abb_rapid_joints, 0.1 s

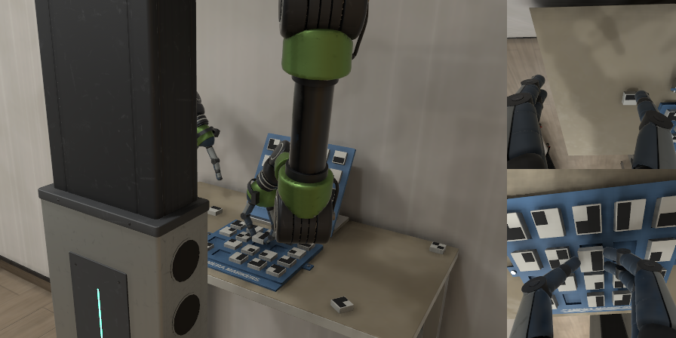R joints -32 3 93 34 -75 119, 426 63 38, 0 0 -100, -1 -100 0, 32, tips 0 -24 145, 12 24 146, -12 24 146. L joints 25 37 54 36 -111 65, 614 400 98, -1 0 -100, -13 -99 0, 126, tips 0 75 145, 12 -74 147, -12 -74 147. Torso joints 715. Base. Camera -629 -540 632, 81 49 -32, 52 -85 3
T_ROB_R: MoveAbsJ [-31.7,3.2,92.8,34.4,-74.7,119.2], vmax, fine, tool0;
T_ROB_R: g_MoveTo 31.6;
T_ROB_R: Set_thumb [0.0,-24.5,144.8];
T_ROB_R: Set_index [11.5,24.3,146.0];
T_ROB_R: Set_middle [-11.5,24.2,146.4];
T_ROB_L: MoveAbsJ [24.7,36.5,54.0,35.6,-110.5,64.9], vmax, fine, tool0;
T_ROB_L: g_MoveTo 126.1;
T_ROB_L: Set_thumb [0.0,75.2,145.4];
T_ROB_L: Set_index [11.5,-74.1,146.5];
T_ROB_L: Set_middle [-11.5,-74.1,146.5];
Set_torso [714.7];
Set_base [0.0,0.0,0.0];

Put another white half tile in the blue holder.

T_ROB_R: MoveAbsJ [-31.6,3.2,91.3,34.7,-73.5,118.3], vmax, fine, tool0;
T_ROB_R: g_MoveTo 17.2;
T_ROB_R: Set_thumb [0.0,-16.6,142.9];
T_ROB_R: Set_index [11.5,18.9,144.8];
T_ROB_R: Set_middle [-11.5,17.6,144.6];
Set_base [-0.2,0.0,0.0];
